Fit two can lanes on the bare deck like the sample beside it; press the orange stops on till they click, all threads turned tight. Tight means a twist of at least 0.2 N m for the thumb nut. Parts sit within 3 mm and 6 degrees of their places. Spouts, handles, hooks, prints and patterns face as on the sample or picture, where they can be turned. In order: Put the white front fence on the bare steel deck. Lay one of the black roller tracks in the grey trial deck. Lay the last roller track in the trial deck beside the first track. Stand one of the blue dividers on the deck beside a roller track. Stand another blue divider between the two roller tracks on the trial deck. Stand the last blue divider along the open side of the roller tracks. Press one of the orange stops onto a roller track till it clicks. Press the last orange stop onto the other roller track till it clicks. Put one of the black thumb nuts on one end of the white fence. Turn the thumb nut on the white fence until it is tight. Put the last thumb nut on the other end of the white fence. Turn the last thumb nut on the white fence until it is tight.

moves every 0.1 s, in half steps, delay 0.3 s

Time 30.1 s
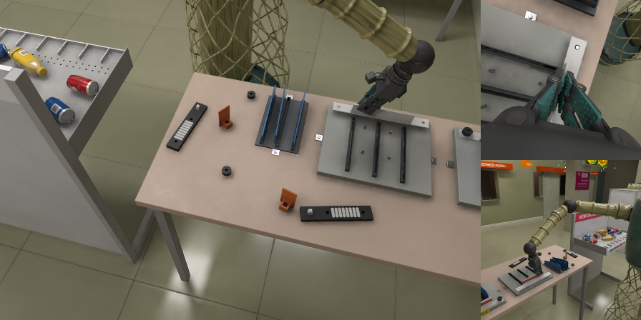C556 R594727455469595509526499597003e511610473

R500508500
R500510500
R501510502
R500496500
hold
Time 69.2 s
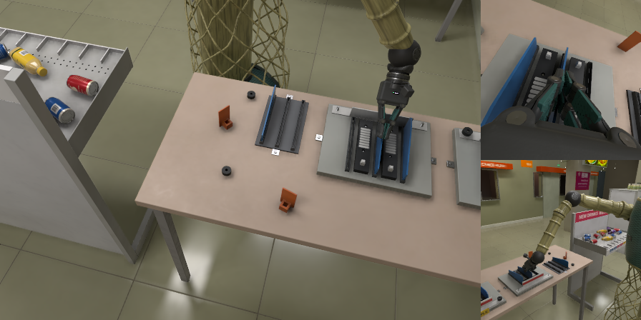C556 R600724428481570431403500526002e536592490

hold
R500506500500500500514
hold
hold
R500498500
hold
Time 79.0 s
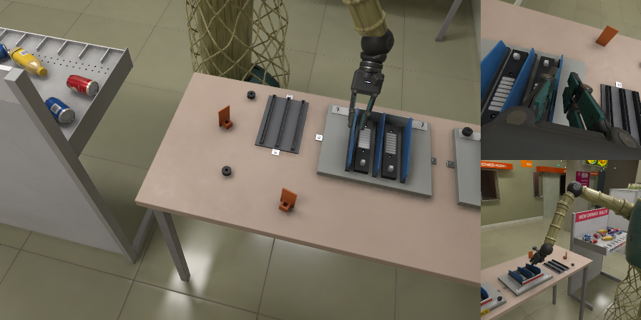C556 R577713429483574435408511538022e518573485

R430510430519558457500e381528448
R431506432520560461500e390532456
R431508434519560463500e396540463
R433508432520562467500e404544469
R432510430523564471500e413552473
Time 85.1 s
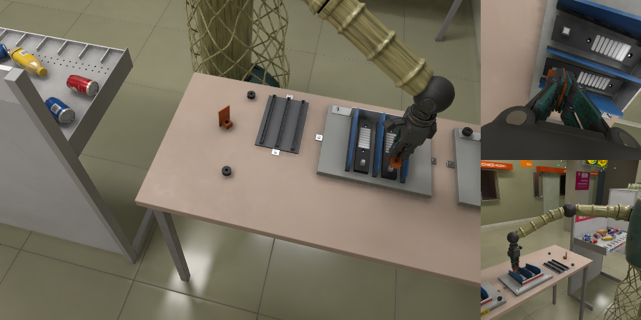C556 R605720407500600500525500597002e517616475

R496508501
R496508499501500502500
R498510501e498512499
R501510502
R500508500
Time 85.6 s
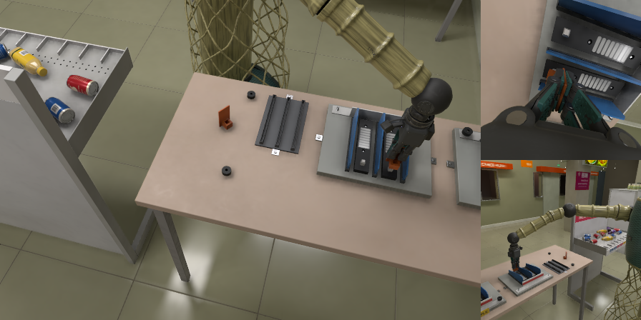C556 R604722407500600500525500597002e517617475

R500506500
R500508500
R502510499
R500510500
R501508502
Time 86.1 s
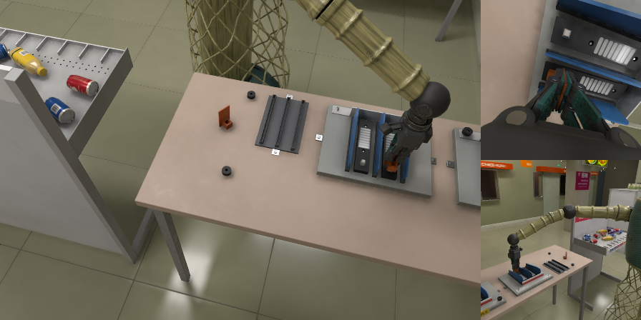C556 R604725407499600501525500597002e517620475

R500498500
hold
R500500500
hold
hold
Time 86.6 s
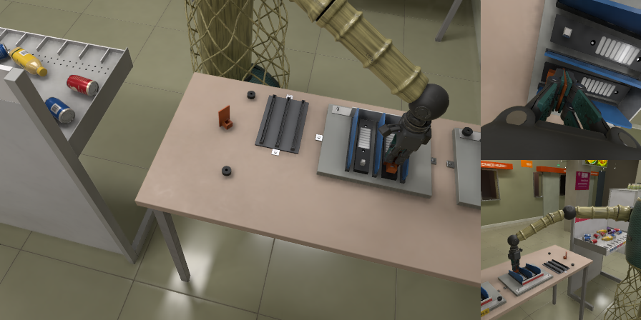C556 R604726407499600500525500597002e518621475

hold
R501504502
R501510502
R501516502
R501520502500500500500
R501526502
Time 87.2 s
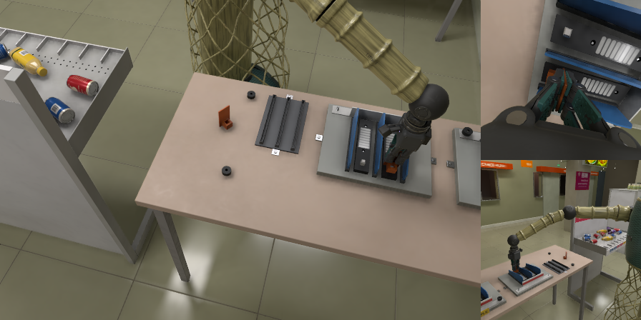C556 R604726407500600500526500597002e518621475

R500530500
R500532500
hold
hold
R500522500
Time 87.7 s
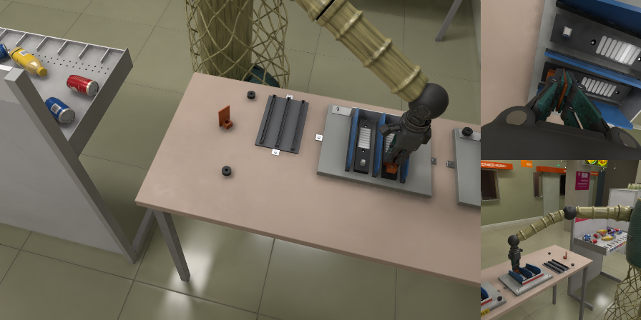C556 R604726407499600499526501597002e518622476

R500514500
R500506500
R498500501
R500498500
hold
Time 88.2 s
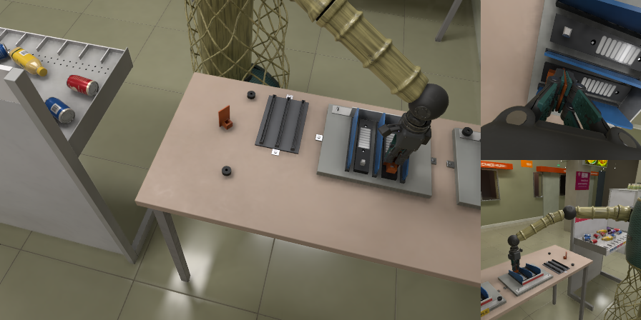C556 R604726407500600500526500597002e518621475

hold
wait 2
R500498500500500500512
R500496500
hold
hold
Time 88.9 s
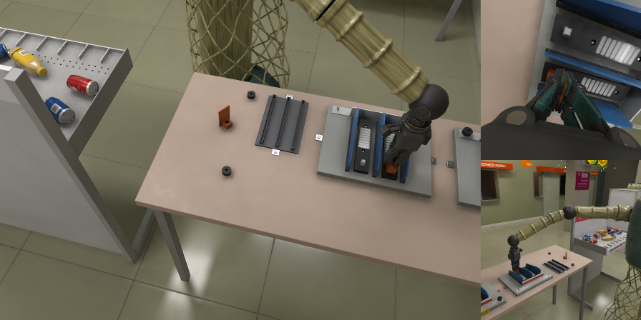C556 R604726407500600500526500597002e518621475

hold
hold
hold
R499472502
R493442504500498500510
R468428511500492500500
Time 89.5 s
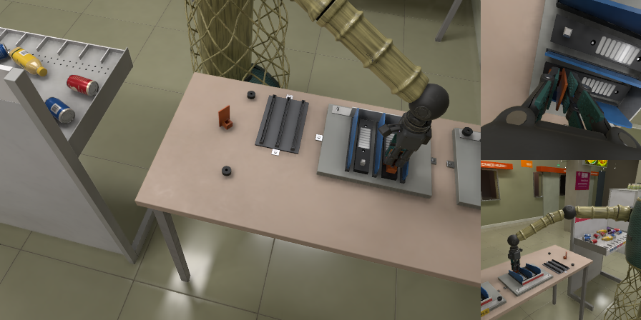C556 R604726407500600500526500597018e518620475

R439438526500484500500e415416470
R410464534500480500500
R391492539502476499500
R383508543502476501500
R384508545502476501500e387456482
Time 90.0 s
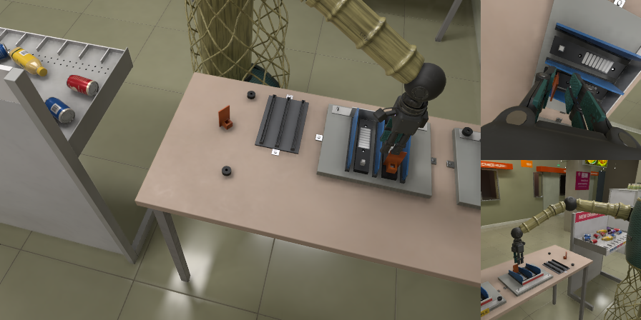C556 R592711412500600499515501599028e501601470

R386506547502476501500e386466487
R384506545502476501500e390470492
R382508544502476501500e393472497
R383508543502474499500e392474501
R386508545501474502500e395482505
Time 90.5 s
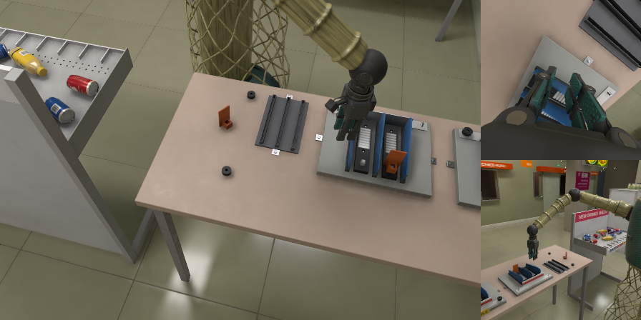C556 R562713424500600499493501600028e471588466

R386506545501476502500
R384508545502476501500
R385508543502476501500
R387508542501476502500e391500520
R386506545501476502500
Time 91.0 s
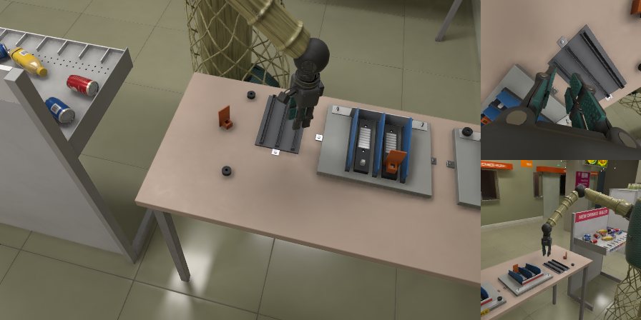C556 R530715436500600500470500595028e441582468

R384506545502476499500
R386506545502476499500e388508538
R394508543501478502500e391514541
R403506538501480502500e400518543
R423504530501484502500e419518537
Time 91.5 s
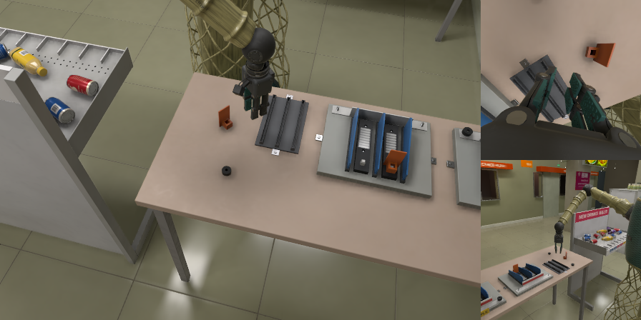C556 R499717448501600500449501586028e410582476

R448502521501488502500e446514528
R474502510
R492502502501498502500
hold
hold
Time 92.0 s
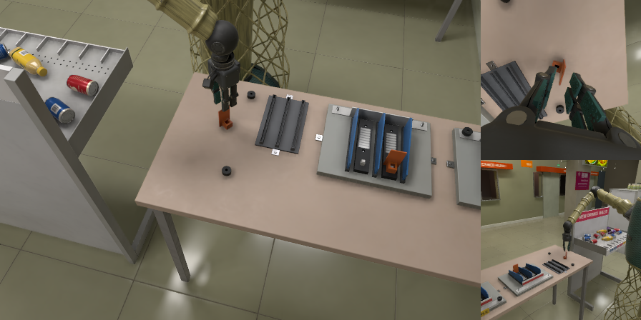C556 R481718455501600500438500579028e391587485

R499516498500498500490
R499534496
R501548496501496502500
R501552496e527520478
R500548500498496501500
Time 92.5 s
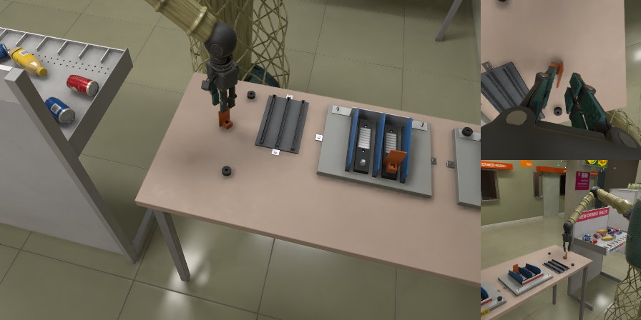C556 R481722455500600500437500578017e393587484

R500538500
R500524500
R501514502
R501506502
hold
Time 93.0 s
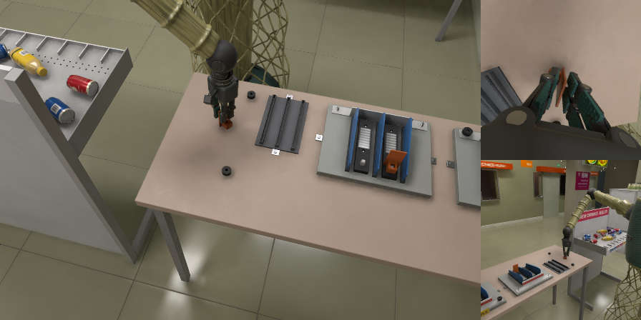C556 R481733454500600500435500576018e399591479

hold
R502498501500500500482
hold
hold
hold
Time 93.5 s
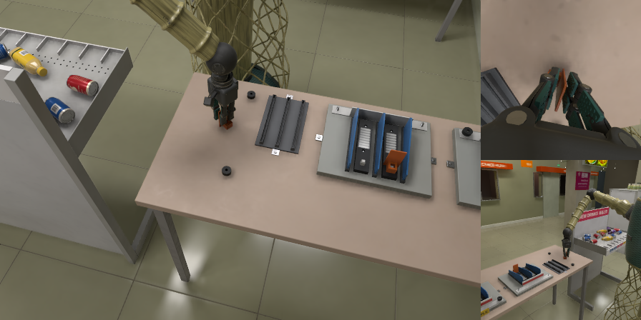C556 R481734454500600500435500576012e400591479

hold
hold
R506472498500502500500
R517448493500504500500e491480511
R549442482500512500500e526476495
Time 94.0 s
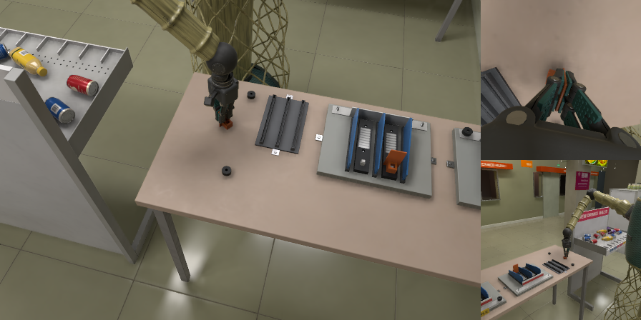C556 R481734454500600500435500576002e400591478

R583450470501522502500e568472475
R607464459501528502500e598472464
R612478456500530500500e604484464
R610480456500528500500e605488468
R608478457499528498500e603492473
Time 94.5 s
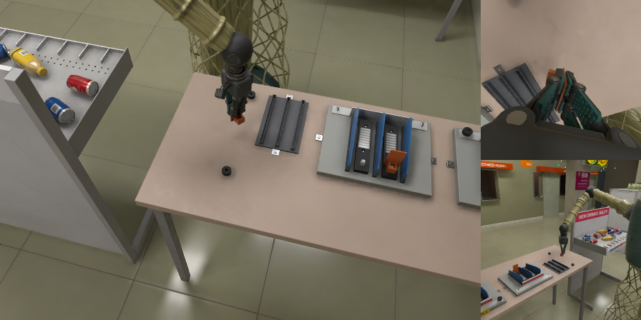C556 R497722448499600500447499585002e412585475

R610480456498530499500e597500477
R612482456498530499500e598504480
R613482458498528499500e601506484
R613480458498528501500e599508489
R610480456500528500500
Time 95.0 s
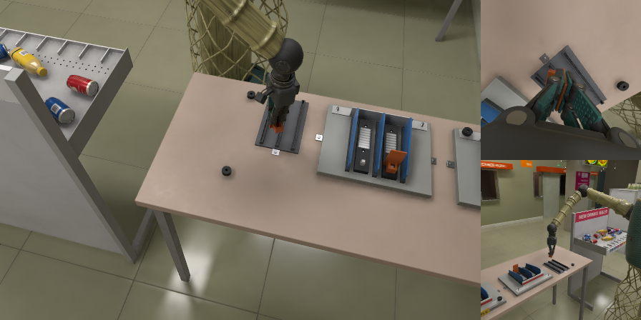C556 R527717435499600500473499596002e440583468

R610480456499528498500
R610480456498528499500
R612480456498528499500e601522503
R610486456498528501500e599534505
R606494457498528501500
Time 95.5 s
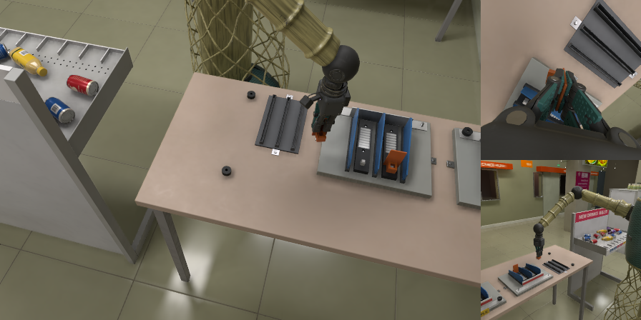C556 R561711422499600501502499600002e469587466

R588520465498526499500
R567544473498522499500
R533550484498512499500
R509542493
R495522497
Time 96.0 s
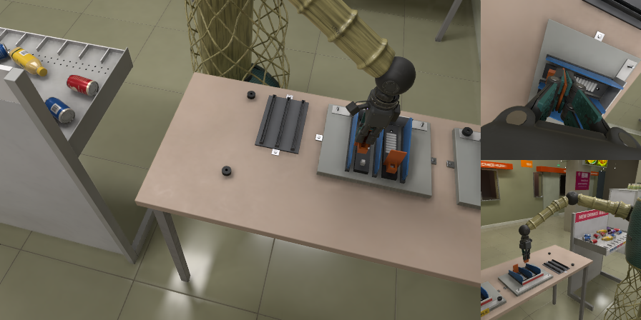C556 R585716413499600501525499597002e495599468

hold
hold
R501500502
hold
R500504500
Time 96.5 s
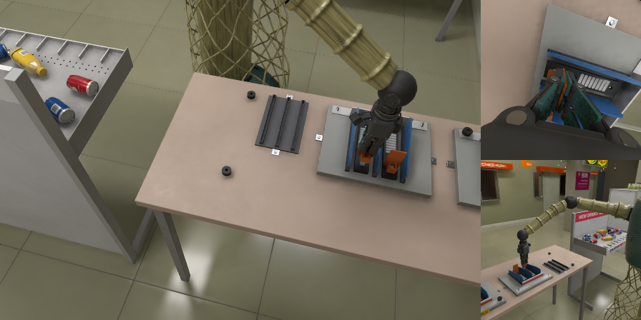C556 R585720412499600500526500597002e497603468

R500508500
R502510501
R502510501
R501510502
R501510502
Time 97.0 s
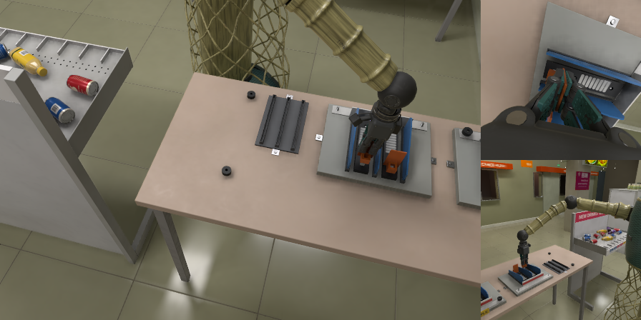C556 R585722412499600501526500597002e498604468

R500510500e501512498
R500510500e501512498
R500510500e501512498
R501510502
hold
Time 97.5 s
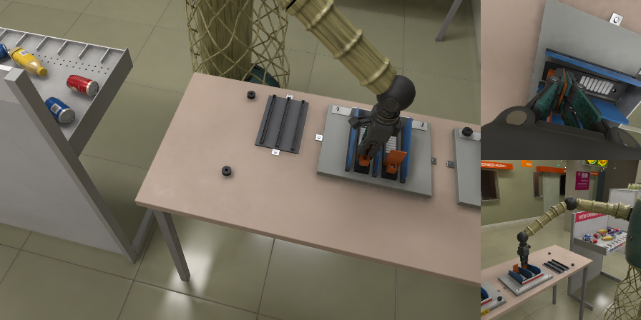C556 R585725412499600500526500597002e498606468

R501500502
R500500500
hold
hold
hold
hold
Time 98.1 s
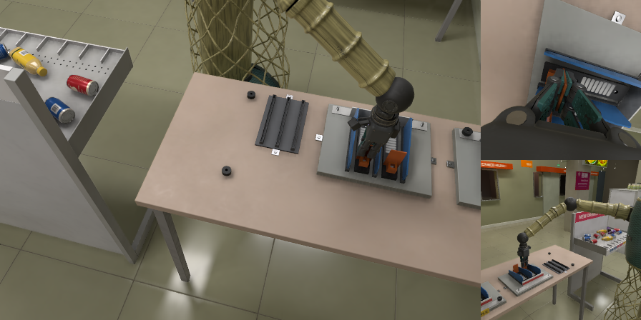C556 R585726412499600500526500597002e498607468

R500506500
R500514500
R500522500
R500528500
R500530500
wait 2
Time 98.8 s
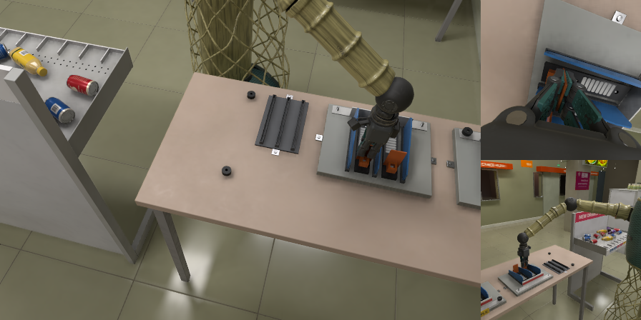C556 R585726412499600500526501597002e499608468

R500536500
R500542500
R500548500
R500552500
R500554500502500501500
hold
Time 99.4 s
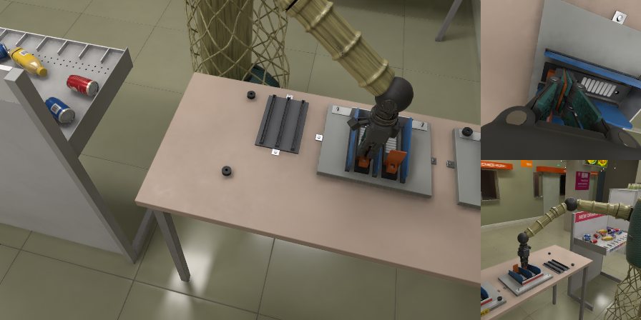C556 R585726412499600500526500597002e499608468

hold
R500540500
R500526500
R500512500
R500500500
R500498500
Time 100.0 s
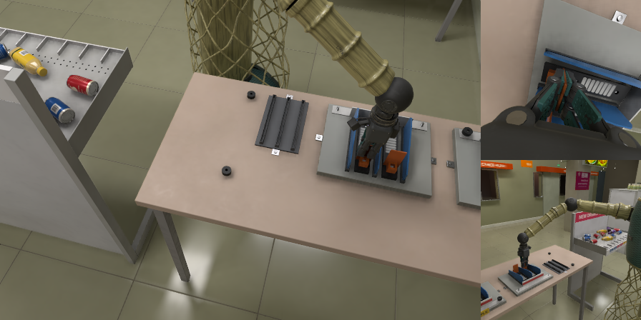C556 R585726412499600500526500597002e499607468

hold
hold
R501498502500500500512
hold
R500498500
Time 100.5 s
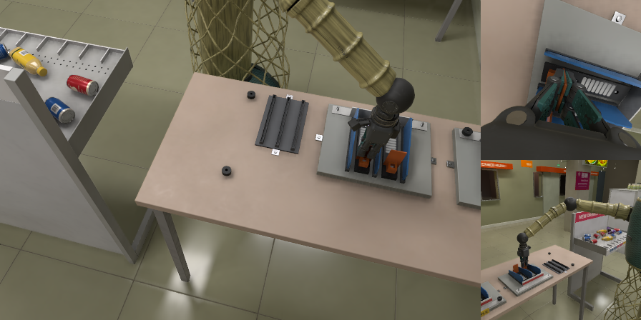C556 R585726412499600501526500597002e499607468

hold
hold
hold
hold
hold
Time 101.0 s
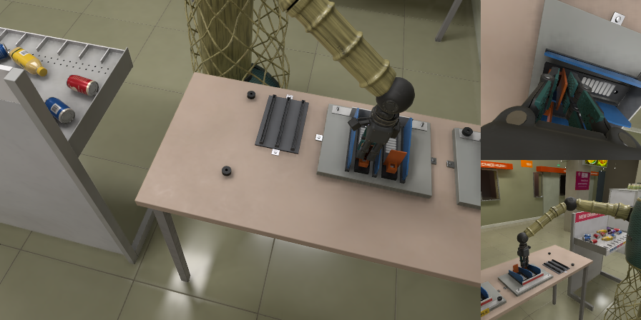C556 R585725412499600501526500597018e499607468

R501470502e491484498
R498440501500500500527e481464499
R483414499e464444498
R461414501
R424450497
R393502495
R379528491e404488486
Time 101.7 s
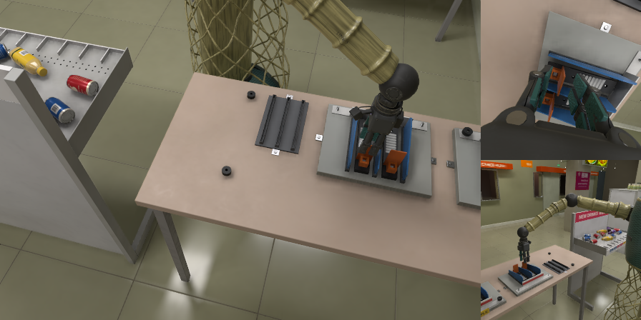C556 R581710412499600500526500597045e491595468

R377530491e399496487
R377528493e402494492
R380528495e409500495
R380528495e406500500
R382528494500502500500e409500503
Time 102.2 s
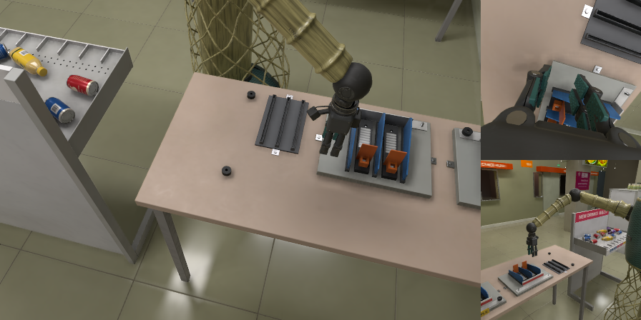C556 R550714410499600500526500597045e466590465

R379528493e410504505
R380530495e410512507
R380528495
R384526493
R388526494500500500500
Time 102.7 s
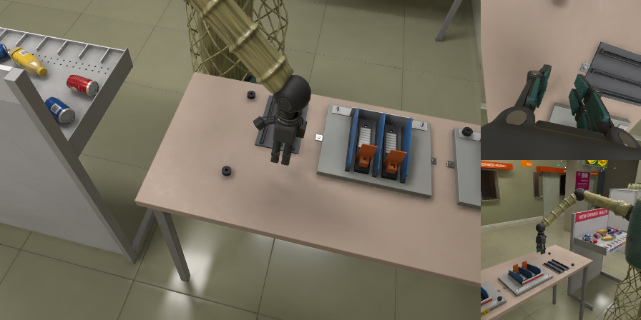C556 R513723408500600500527500596045e440591466

R397524496e425518515
R420518496e441518513
R443512497
R475506499
R494500500
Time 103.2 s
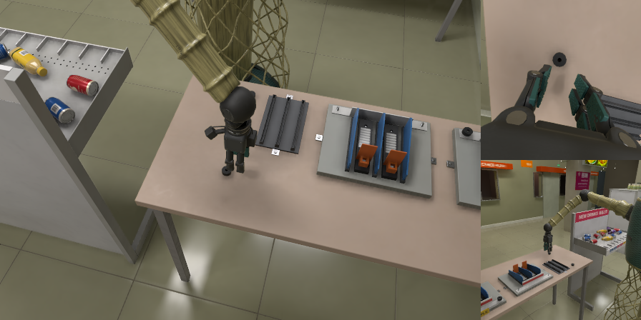C556 R488729407500600500526500596045e419595470

hold
hold
hold
hold
hold
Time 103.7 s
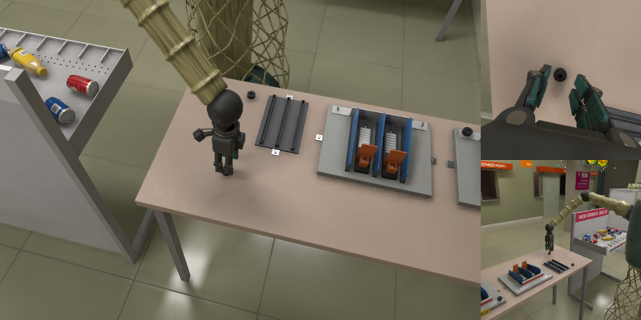C556 R484730407500600500526500596045e417595470

R502498501
R502498501
hold
hold
R498518501
R496534499
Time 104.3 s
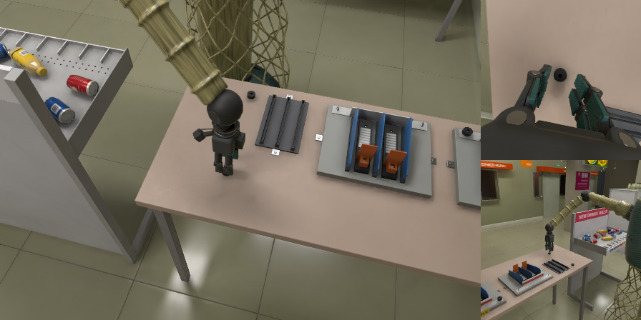C556 R484730407500600500526500596045e417595470

R498540499
R500536500
R501526502
R499516502
hold
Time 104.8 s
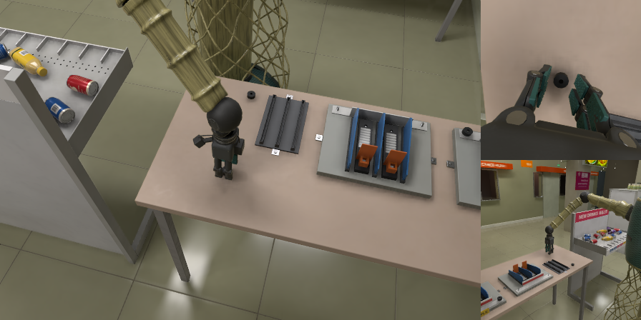C556 R484738406499600501526500596045e420599469

R501500502
R502498501499500498460
R502500501499500498460
R501498502500500500460e492504502
hold
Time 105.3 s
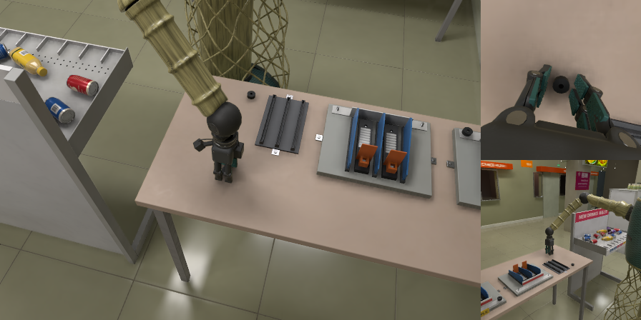C556 R483740406500600500526500596040e421600468

hold
hold
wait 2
R507472502
R521446507
R556438515
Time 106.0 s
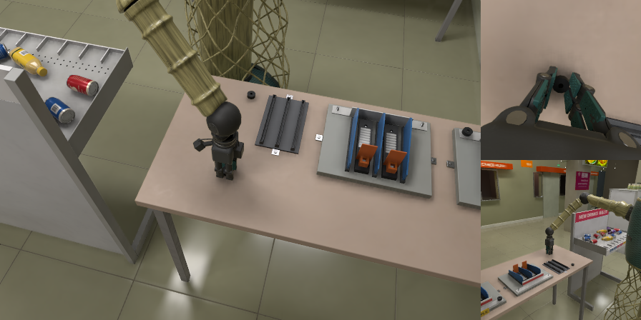C556 R483740406500600500526500596025e420601468

R591450526e546468493
R612466528e569476487
R619476531e579480486
R621480532e584486487
R619482533e586492488
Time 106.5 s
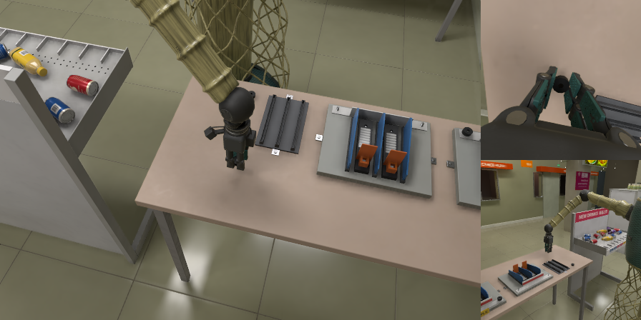C556 R501727411500600500526500596025e428592468

R617482531e585490492
R619480531e586492494
R619480533e589494498
R621480532e590494502
R619480533e590500503
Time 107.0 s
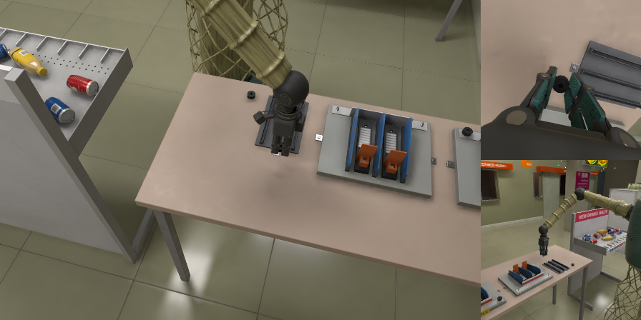C556 R533722419500600500526500596025e452589465

R619480531500498500500e589502506
R617482531e590504510
R617480531e591504514
R619482533e590508516
R619482533e588512519
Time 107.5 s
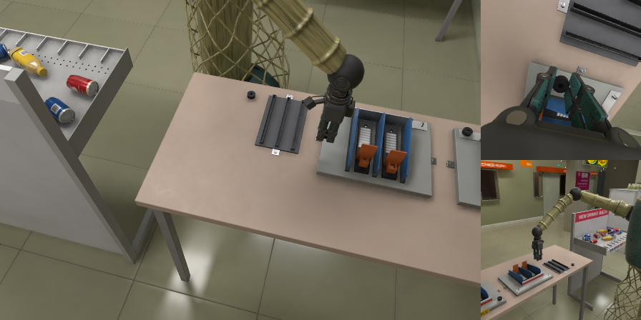C556 R563718426499600501526499597025e477589466

R619482531e594514523
R619480531e593516528
R619480531e592520530
R619482531e591524534
R619482533e594528540
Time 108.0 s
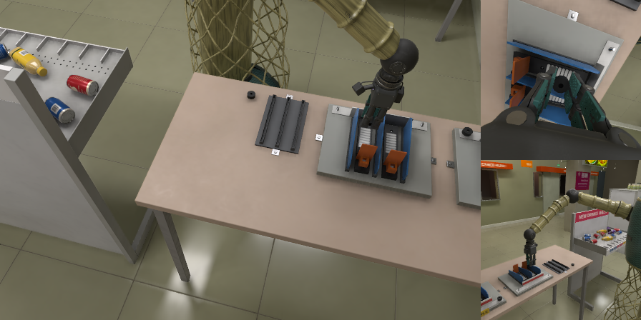C556 R599712435499600501526499597025e503592472

R617486531e594534544
R617500531e595548550
R608522528e594566552
R576554520e573574544
R541576511e546570529
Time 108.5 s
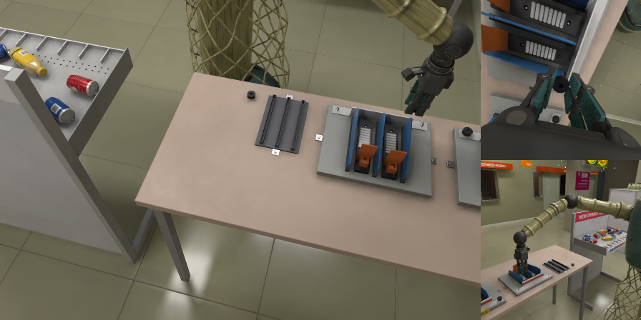C556 R628708443499600501526499597025e529602484

R513568502e521552515
R499544498
R498522499
hold
hold
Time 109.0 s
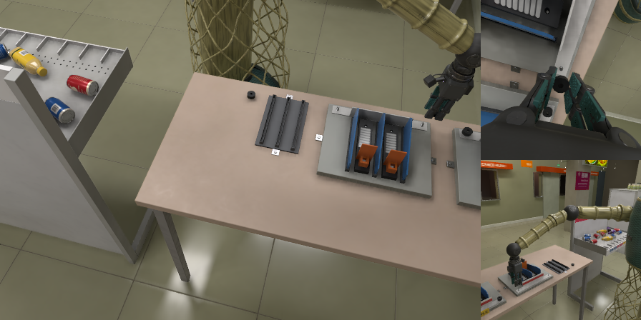C556 R643723447500600501526499597025e542619491

hold
hold
hold
R498500501
hold
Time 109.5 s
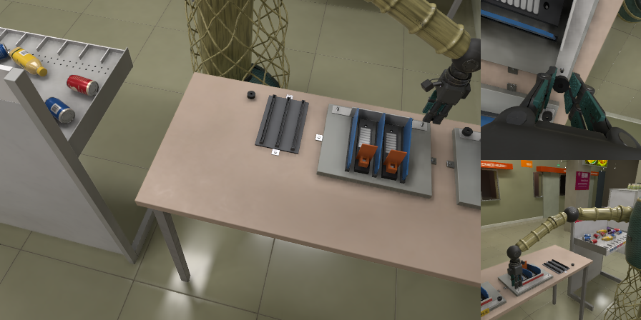C556 R643725447500600501526500597025e542619491

hold
hold
R494508502
R488516503
R487520504
R488518503
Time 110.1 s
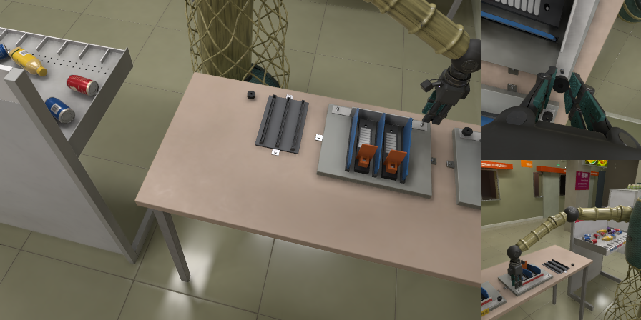C556 R642725447500600501526500597025e541619491

R494516502498500501500
R498512501
R500510500
R500510500
R500508500
